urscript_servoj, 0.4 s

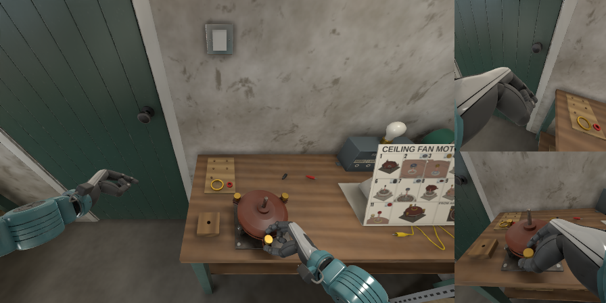R joints -22 30 -19 135 7 -42 69, 332 -121 102, 20 68 -71, 96 -28 0, 19, tips 15 23 124, 16 71 125, 6 43 74. L joints 17 80 -42 129 2 -37 139, 460 285 200, 44 -63 -64, -82 -57 0, 0, tips 21 -44 80, 18 -48 124, 6 -44 74. Torso joints 350. Base. Head 0 43. Camera 136 1 631, 73 0 -68, 0 -100 0
servoj([-0.3910, 0.5232, -0.3286, 2.3537, 0.1274, -0.7368, 1.2068]) # right
rq_move(205) # right
set_thumb([0.015, 0.023, 0.124]) # right
set_index([0.016, 0.071, 0.125]) # right
set_middle([0.006, 0.043, 0.074]) # right
servoj([0.2881, 1.3983, -0.7266, 2.2574, 0.0401, -0.6428, 2.4202]) # left
rq_move(255) # left
set_thumb([0.021, -0.044, 0.080]) # left
set_index([0.018, -0.048, 0.124]) # left
set_middle([0.006, -0.044, 0.074]) # left
set_torso([0.350])
set_base([0.000, 0.000, 0.0000])
set_head([-0.0015, 0.7496])

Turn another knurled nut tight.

servoj([0.1172, 1.0132, -0.7029, 2.1543, 1.0013, -0.4673, 0.7051]) # right
set_index([0.016, 0.071, 0.126]) # right
set_middle([0.007, 0.043, 0.074]) # right
servoj([0.2889, 1.3995, -0.7262, 2.2591, 0.0418, -0.6438, 2.4199]) # left
set_thumb([0.022, -0.044, 0.080]) # left
set_middle([0.006, -0.043, 0.074]) # left
set_base([0.000, 0.000, -0.0005])
set_head([-0.0027, 0.7482])
